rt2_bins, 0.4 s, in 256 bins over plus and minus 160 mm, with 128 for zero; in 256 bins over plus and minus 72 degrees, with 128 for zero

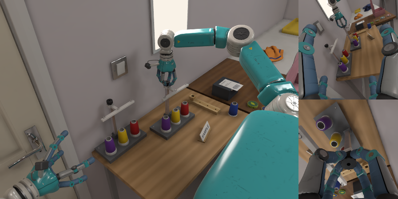R 556 -338 234, 2 0 -100, 16 -99 1, 19, tips 0 -14 120, 14 0 122, 0 19 122, -18 0 123. L 462 245 324, 5 -99 -11, -94 -9 33, 126, tips 0 73 123, 73 0 123, 0 -73 123, -73 0 123. Base. Camera 5 450 821, 53 -62 -58, -79 -61 -5

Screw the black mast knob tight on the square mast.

0 128 128 128 130 129 44 246 128 128 129 128 128 128 128 128 128 129 128 128 128 128 128 128 128 128 0 128 128 128 128 128 128 128 128 128 128 128 128 128 128 128
